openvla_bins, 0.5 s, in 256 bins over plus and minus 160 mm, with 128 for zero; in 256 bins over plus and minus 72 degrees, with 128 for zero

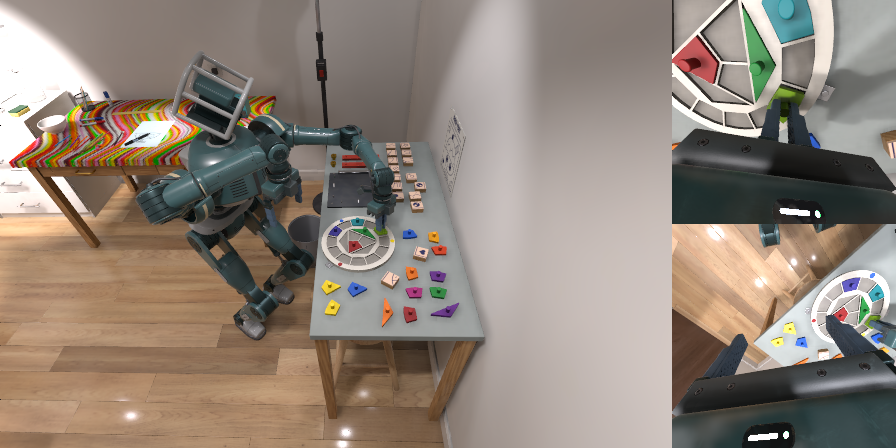R -146 -40 1030, 4 71 70, 53 -61 59, 110. L 166 9 1305, 4 80 60, 69 -46 56, 12. Base. Camera 967, -4 -71 -70

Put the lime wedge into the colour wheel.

128 128 128 128 128 128 255 128 130 132 135 128 128 1 128 128 128
